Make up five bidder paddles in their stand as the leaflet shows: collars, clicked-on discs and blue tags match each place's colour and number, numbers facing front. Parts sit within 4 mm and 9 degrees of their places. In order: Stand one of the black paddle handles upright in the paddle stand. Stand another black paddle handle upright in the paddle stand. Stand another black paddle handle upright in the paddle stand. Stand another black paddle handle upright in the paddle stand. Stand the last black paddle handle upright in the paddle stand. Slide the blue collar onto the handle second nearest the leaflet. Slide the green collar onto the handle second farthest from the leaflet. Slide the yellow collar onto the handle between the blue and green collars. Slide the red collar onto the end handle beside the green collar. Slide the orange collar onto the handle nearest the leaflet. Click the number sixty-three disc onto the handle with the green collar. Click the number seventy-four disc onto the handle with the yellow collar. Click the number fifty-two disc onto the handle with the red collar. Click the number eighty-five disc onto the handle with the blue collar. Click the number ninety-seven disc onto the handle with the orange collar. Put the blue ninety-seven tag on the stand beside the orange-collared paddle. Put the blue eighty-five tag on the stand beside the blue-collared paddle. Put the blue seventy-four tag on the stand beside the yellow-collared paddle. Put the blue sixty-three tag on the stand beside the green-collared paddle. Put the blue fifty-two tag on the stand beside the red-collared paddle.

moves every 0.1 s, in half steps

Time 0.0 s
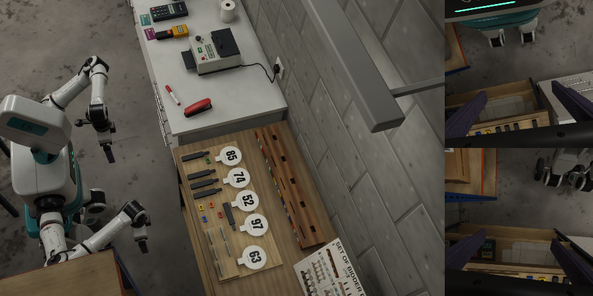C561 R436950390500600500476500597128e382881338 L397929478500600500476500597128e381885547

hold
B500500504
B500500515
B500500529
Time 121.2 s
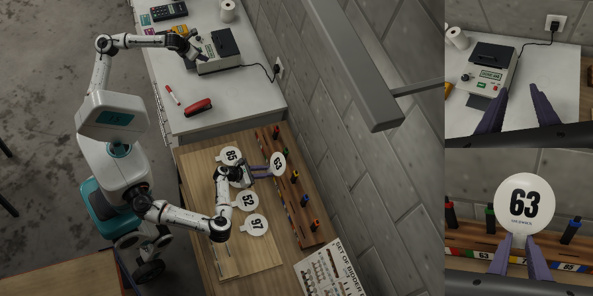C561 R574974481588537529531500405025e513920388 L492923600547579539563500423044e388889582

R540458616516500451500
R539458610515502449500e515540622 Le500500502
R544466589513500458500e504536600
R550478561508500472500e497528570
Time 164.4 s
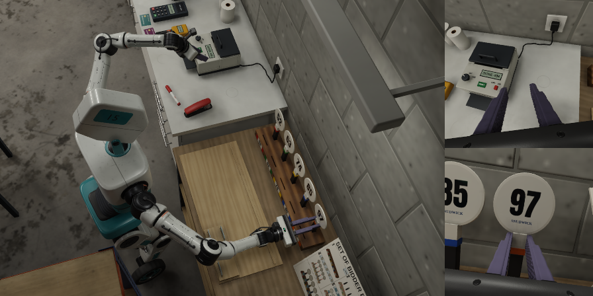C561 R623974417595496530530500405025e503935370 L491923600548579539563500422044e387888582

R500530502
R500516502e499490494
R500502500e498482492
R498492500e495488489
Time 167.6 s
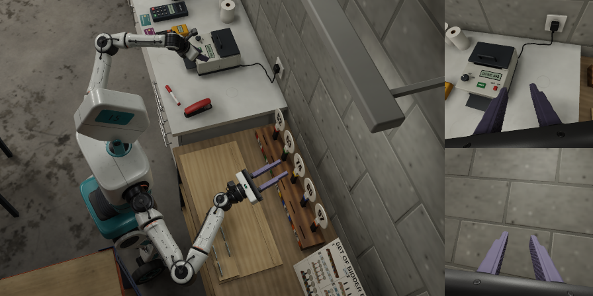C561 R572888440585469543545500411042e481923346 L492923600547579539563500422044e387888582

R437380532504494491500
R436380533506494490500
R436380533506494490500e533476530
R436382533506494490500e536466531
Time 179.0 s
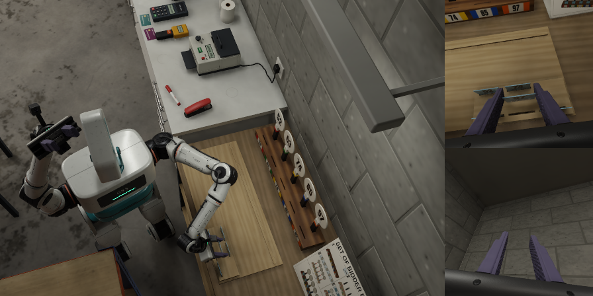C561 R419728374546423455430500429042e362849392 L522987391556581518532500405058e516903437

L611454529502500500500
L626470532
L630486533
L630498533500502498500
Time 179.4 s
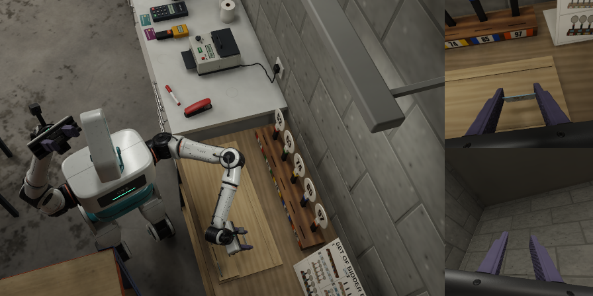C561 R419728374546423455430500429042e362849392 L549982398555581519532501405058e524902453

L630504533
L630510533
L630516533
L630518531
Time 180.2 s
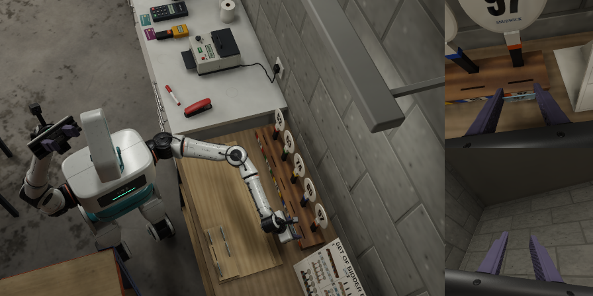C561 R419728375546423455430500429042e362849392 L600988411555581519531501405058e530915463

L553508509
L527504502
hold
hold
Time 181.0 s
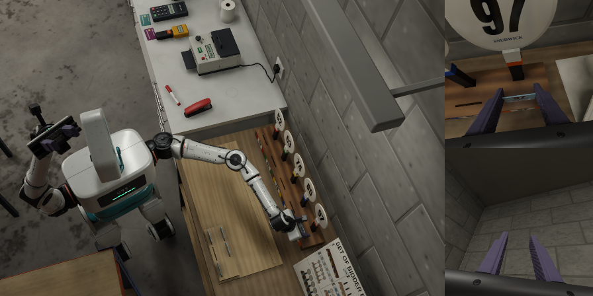C561 R419728375546423455430500429042e362849392 L611989414556581518531500405058e529918460

L515512503498500500500
L506516501
L502518502500500500500
L500522500
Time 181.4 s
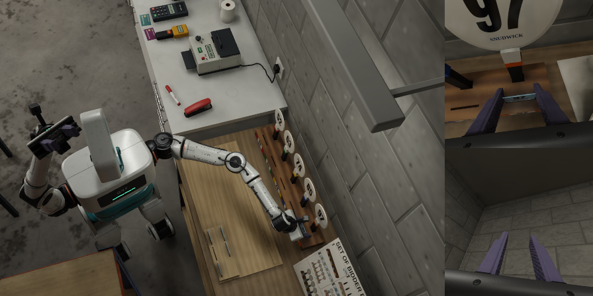C561 R419728375546423455430500429042e362849392 L612993414555581518531500405058e529920459

L500522498
L500514498
hold
hold
hold
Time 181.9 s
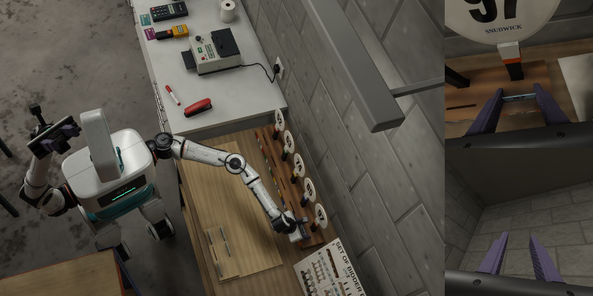C561 R419728375546423455430500429042e362849392 L612995414556581518531500405058e529922458

L498500500500500502517
hold
L500500500500500500500
hold
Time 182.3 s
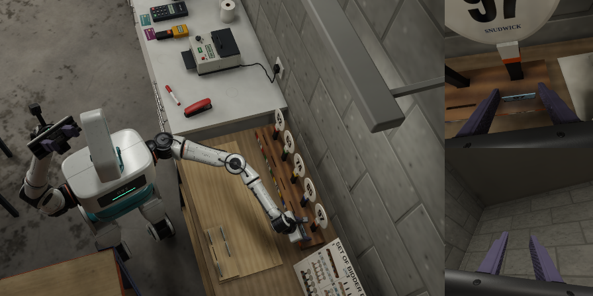C561 R418728374546423455430500429042e362849392 L612995414556581518531500405075e529922458

L498496500
L494480499
L485462495e502474510
L468452486e501464514
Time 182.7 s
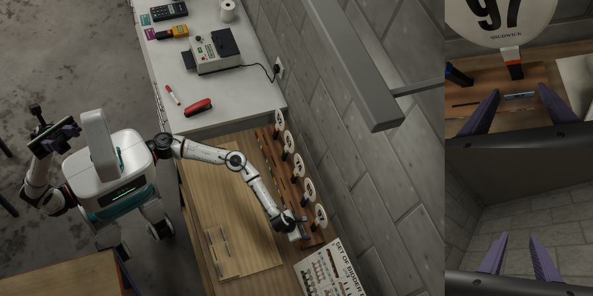C561 R419728375546423455430500429042e362849392 L609990413556581518531500405075e529919460

L451454480e501466514
L423474468e500474508
L400494454e497482497
L388502447e494484483
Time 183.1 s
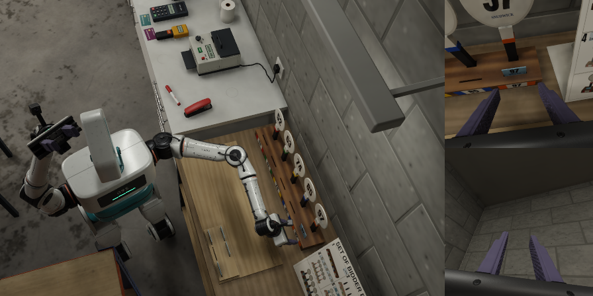C561 R419728375546423455430500429042e362849392 L591985405556581518531499405075e529913462

L384504446e492488471
L384504446e488488464
L383506444
L383506444
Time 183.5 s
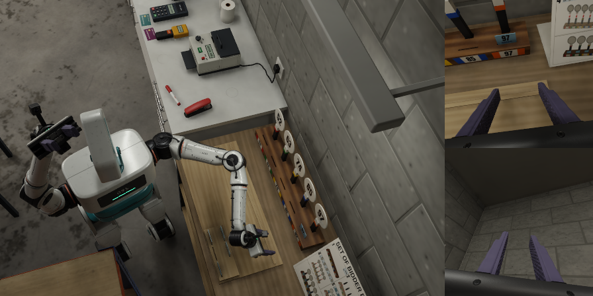C561 R419728375546423455430500429042e362849392 L566986393556581518531499405075e527910455

L382506446
L384504446e471498435
L384504446e464494428
L384504446e457496426
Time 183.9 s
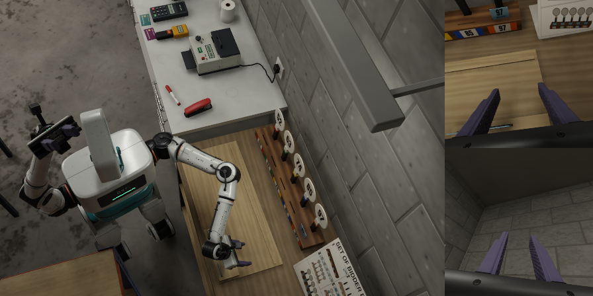C561 R419728375546423455430500429042e362849392 L540987381556581518531500405075e520910441

L384504448
L393504452
L407504457
L431502466500498500500
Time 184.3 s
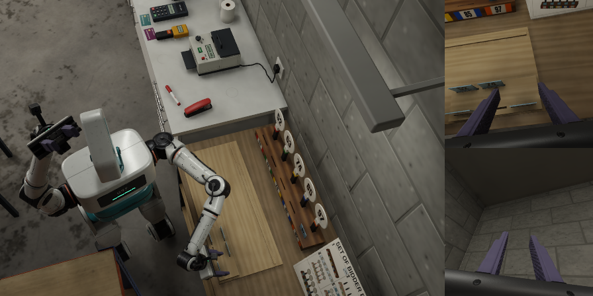C561 R419728374546423455430500429042e362849392 L518987371556581518531500405075e510911427

L454502477
L477502491
hold
L500500500
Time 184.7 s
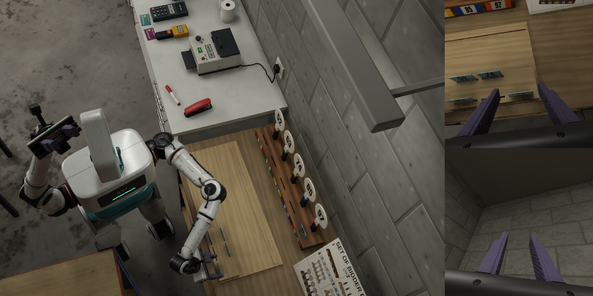C561 R419728375546423455430500429042e362849392 L514987370556581519532500405075e506912423

hold
hold
L500502498503502493500
L497504497505502487500
hold
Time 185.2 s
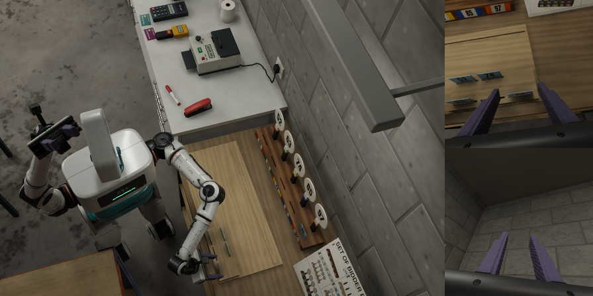C561 R419728375546423455430500429042e362849392 L514988369560578520531500405075e504913420

hold
hold
L500500500
hold
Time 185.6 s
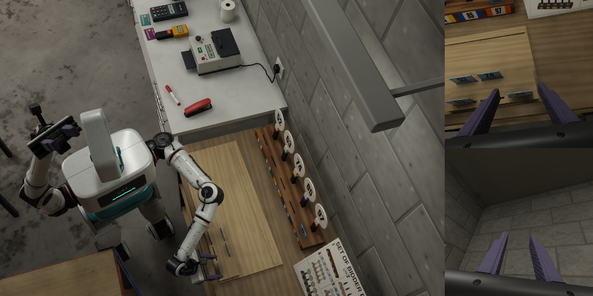C561 R419728375546423455430500429042e362849392 L514988369561577520531500405075e504913420

L507506503
L523520509
L529532510498500502500
L522542507e510514506
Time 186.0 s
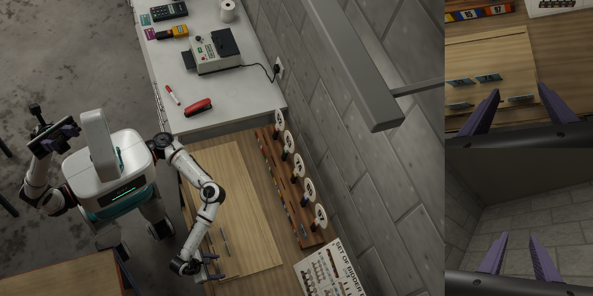C561 R419728375546423455430500429042e362849392 L517992370560578520531500405075e506915422

L511542504
L502540500
L500528500500500500460
L500514500500500500460
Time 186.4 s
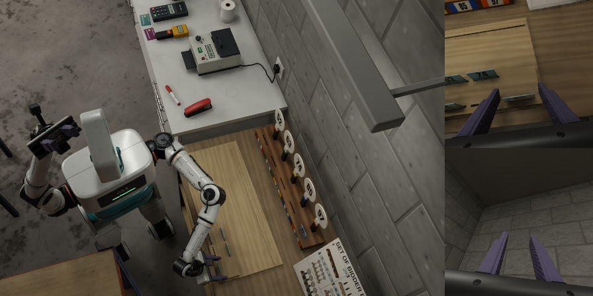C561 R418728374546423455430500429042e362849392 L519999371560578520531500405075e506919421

L500502500500500500460
hold
L500498500500500500460
L500500500500500500490
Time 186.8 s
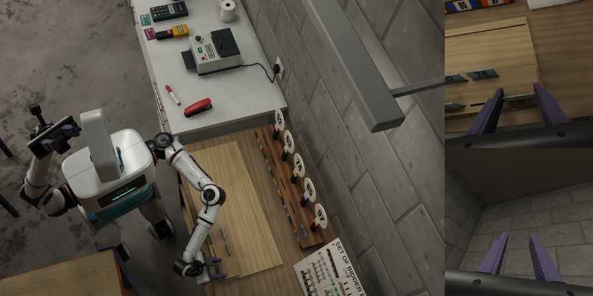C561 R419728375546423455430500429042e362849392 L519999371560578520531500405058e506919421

L500488500500500500490
L500468500500500500490
L510450510
L528442525500500502500
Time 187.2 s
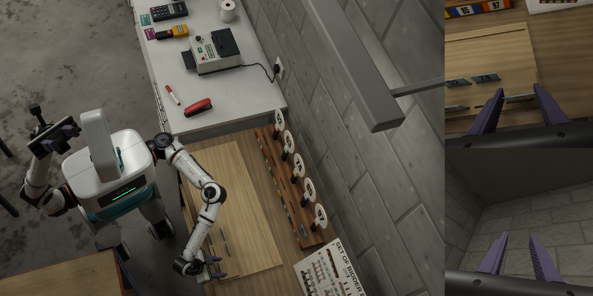C561 R419728374546423455430500429042e362849392 L519996371560578519531500405058e507916423

L551440546
L572446566498498502500e554454576
L585458578
L592472584500500502500
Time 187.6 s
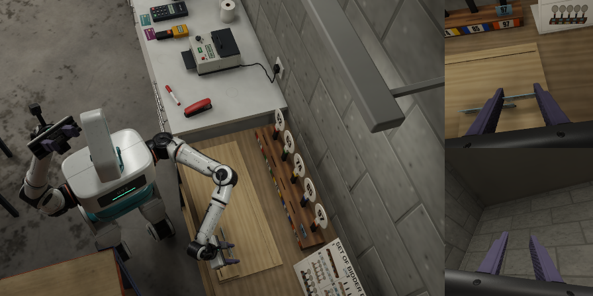C561 R419728374546423455430500429042e362849392 L531983382559579519531499405058e519907439

L595486588
L597496587
L597504587e530504600
L595508588500500502500e522506600
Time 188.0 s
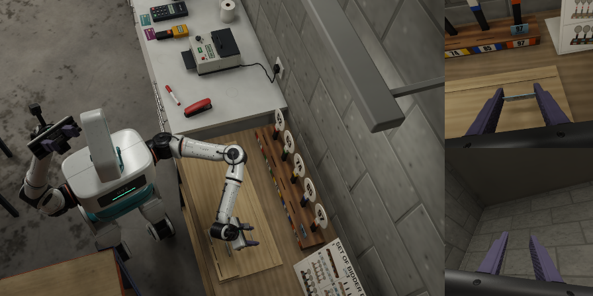C561 R419728374546423455430500429042e362849392 L555981404558579519531500405058e528907462

L595512588e516510599
L597516587
L595518586500500500500e507534587
L595520586e502538582
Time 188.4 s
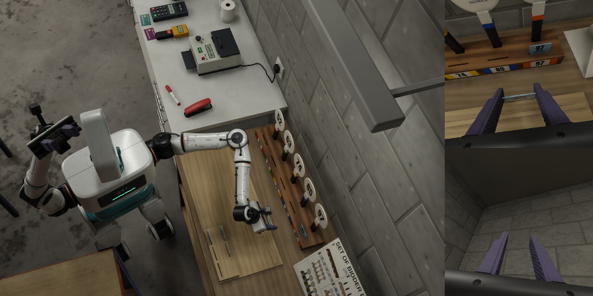C561 R419728375546423455430500429042e362849392 L573984420557580519531500405058e531911482

L592518584500500500500
L583516578
L567512561498500500500
L548508543
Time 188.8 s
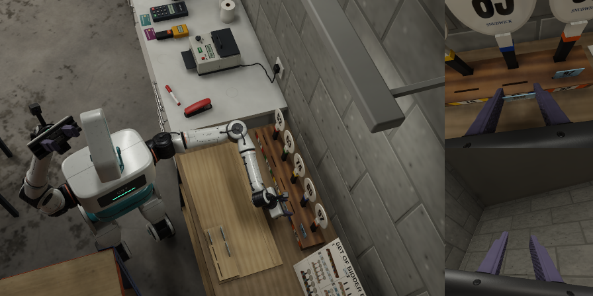C561 R419728375546423455430500429042e362849392 L592988438556581518531500405058e530917495

L528504525500500500500
L510502510
hold
L500500500
hold
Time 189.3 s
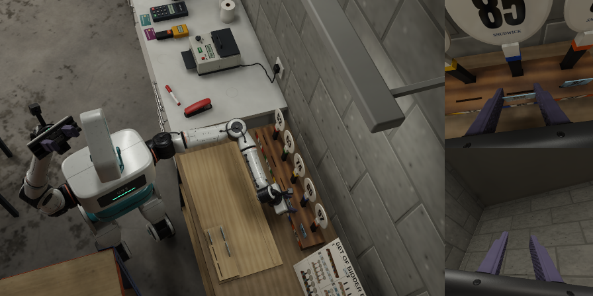C561 R419728374546423455430500429042e362849392 L598989442556581518531500405058e529918497

L507500503
L520502506
L524504507
L520510506
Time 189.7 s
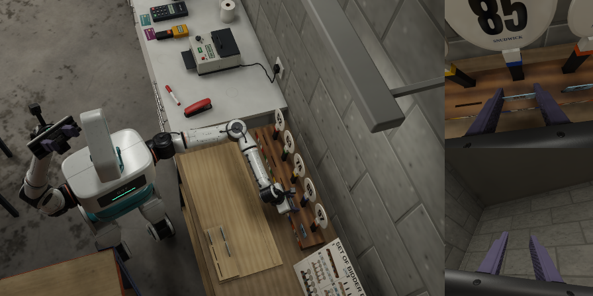C561 R419728375546423455430500429042e362849392 L601989444556581518531500405058e529918496

L511514502
L504518501
L500520500
L500522500
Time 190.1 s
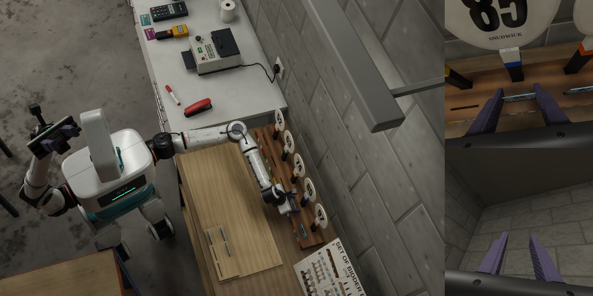C561 R418728374546423455430500429042e362849392 L602993444556581518530500405058e530919495

L500518502500500500500
L502508502
hold
hold
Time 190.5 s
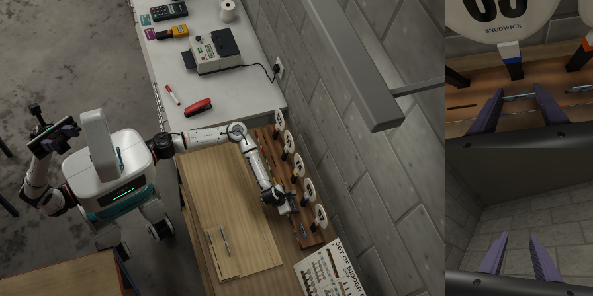C561 R418728374546423455430500429042e362849392 L602995444555581518530500405058e530919495

hold
L500500500500500500517
hold
hold
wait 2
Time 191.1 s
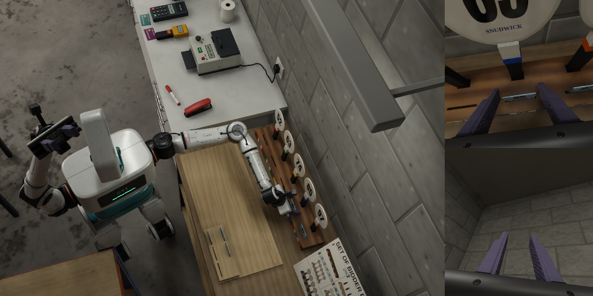C561 R419728374546423455430500429042e362849392 L602995444555581518530500405075e530919495

L500500500
L498488498
L489468496
L475454487500506500489e495486515
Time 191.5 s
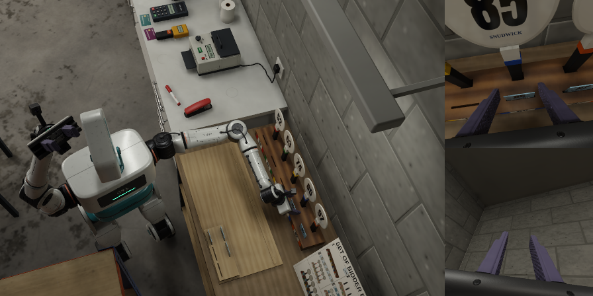C561 R419728374546423455430500429042e362849392 L601991443556581517530500404075e529919496

L457452473500514500500e494486520
L436464451500526498500e494492520
L415484429502538498500
L399498416502542500500
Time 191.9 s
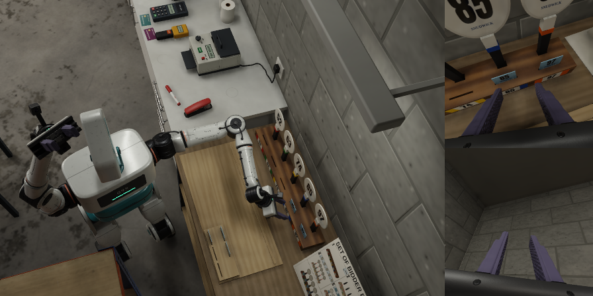C561 R419728375546423455430500429042e362849392 L585985431559580504507500400064e528917500

L395502413500538500500
L392502411500536500500
L392502411500534500500e509484455
L392500411500534500500e508480443
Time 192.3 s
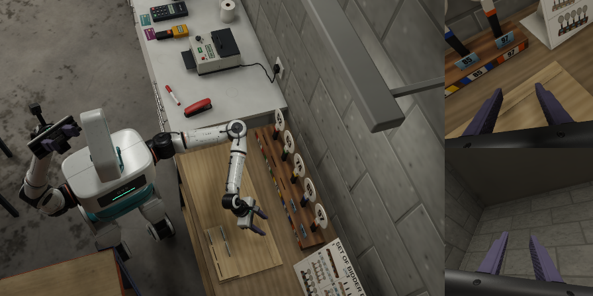C561 R419728375546423455430500429042e362849392 L564985414559580490484500401064e530915494

L390500412500534500500e507478437
L390502412498534502500e503480430
L390502412498534502500
L391500413500534500500
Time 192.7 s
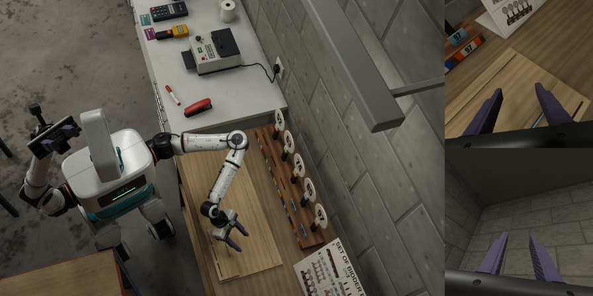C561 R419728375546423455430500429042e362849392 L537985392554580474456500410064e530911478

L391500413500536500500
L393500415498538500500e487488423
L400500420498540500500e485488432
L418500434498536500500e487492450
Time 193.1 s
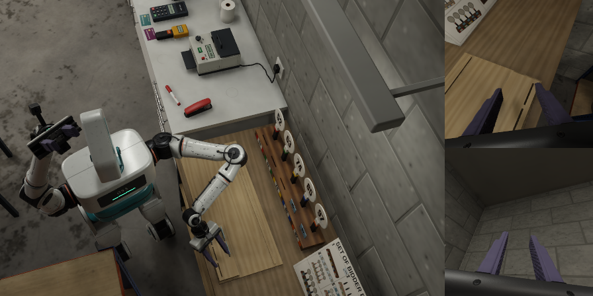C561 R419728375546423455430500429042e362849392 L517985376547579461435500424064e528908461

L441500454498528500500
L465500473498518500500
hold
L498500498500502500500
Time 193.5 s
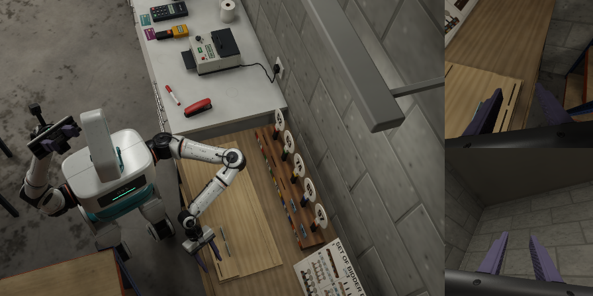C561 R419728375546423455430500429042e362849392 L508985370541579454425500434064e526908456

hold
hold
B500500504
B500500514
B500500529
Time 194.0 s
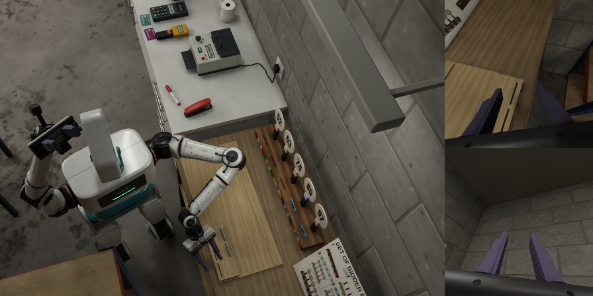C561 R420728375546423456431500428042e363849392 L510985372542579455426500433064e526908458

R502500502 L502500502 B500500543
B500500555
R502500502 L502500502 B500500564
B500500570
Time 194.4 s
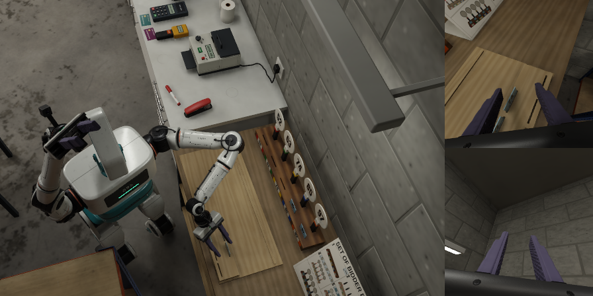C561 R433728380553423464443500418042e374849387 L522985391548579462438500422064e524908479

L500500502 B500500571
B500500570
B500500565
R500500500 B500500557
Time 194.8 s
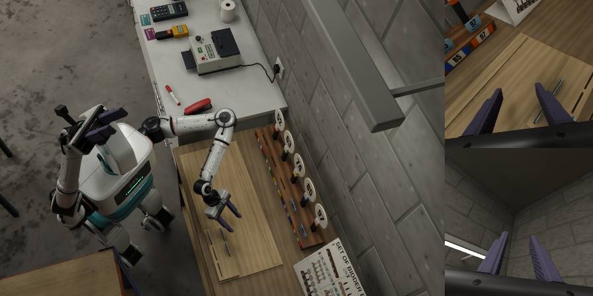C561 R448728389559423475462500408042e389849384 L533985419555579473456500410064e517908506

B500500545
L500500498 B500500532
B500500517
R497500497 L499500496
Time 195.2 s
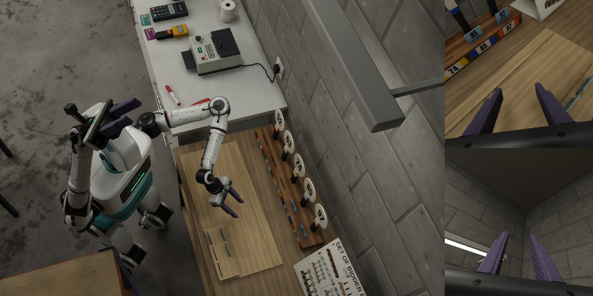C561 R455728395562423482471500404042e396849383 L536985433558579478465500406064e511908518

hold
hold
hold
hold
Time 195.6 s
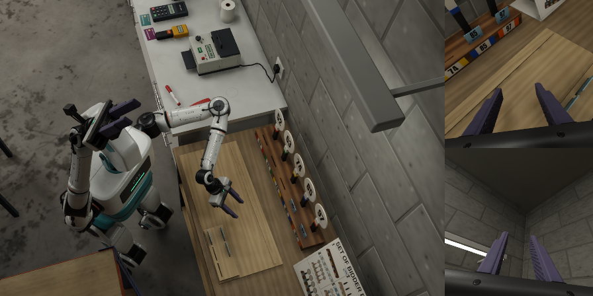C561 R454728394562423482471500404042e396849383 L536985433558579479465500406064e511908517

L497502484500490500500
L491502467500478502500
L483504449500472502500
L479504435500470500500
